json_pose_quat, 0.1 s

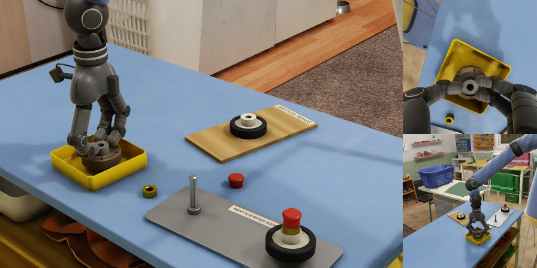R 609 -83 43, 0 0 -100, 91 42 0, 22, tips 0 -24 158, 15 20 161, -15 21 161. Base. Camera 21 -1044 654, 58 66 -47, 74 -67 -2
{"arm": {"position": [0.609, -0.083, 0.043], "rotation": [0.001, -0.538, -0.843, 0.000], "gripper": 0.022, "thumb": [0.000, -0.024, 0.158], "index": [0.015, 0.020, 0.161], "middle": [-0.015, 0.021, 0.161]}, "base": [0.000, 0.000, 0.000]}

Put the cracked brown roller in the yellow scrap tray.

{"arm": {"position": [0.609, -0.082, 0.032], "rotation": [0.000, -0.538, -0.843, -0.002], "gripper": 0.007, "thumb": [0.000, -0.020, 0.156], "index": [0.015, 0.014, 0.158], "middle": [-0.015, 0.015, 0.158]}}
